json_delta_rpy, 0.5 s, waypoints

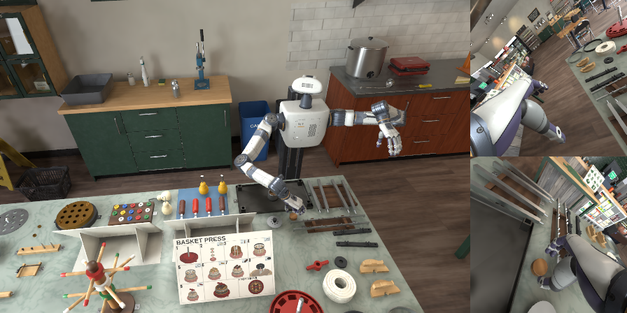R 610 -187 53, 0 0 -100, 26 97 0, 53, tips 15 13 124, 23 81 126, 6 81 126, -10 40 66, -21 39 60. L 500 300 351, 26 2 -97, -96 -8 -26, 96, tips 15 12 123, 21 -106 124, 4 -106 125, -13 -107 122, -28 -104 102. Base. Camera 1623 -580 1274, -78 6 -62, 10 99 -3

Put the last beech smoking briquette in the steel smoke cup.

{"right": {"position": {"x": 1.7, "y": 0.6, "z": -10.3}, "rotation": {"roll": 0.0, "pitch": -0.1, "yaw": 0.1}, "grip": 0.57, "thumb": {"thumb_x": 0.0, "thumb_y": -1.9, "thumb_z": 0.0}, "index": {"index_x": 0.0, "index_y": 1.4, "index_z": 0.0}, "middle": {"middle_x": 0.0, "middle_y": 2.0, "middle_z": 0.0}, "ring": {"ring_x": 0.0, "ring_y": -0.1, "ring_z": -0.2}, "little": {"little_x": 0.3, "little_y": -0.3, "little_z": -0.3}}, "left": {"position": {"x": -0.6, "y": -0.3, "z": 0.2}}}
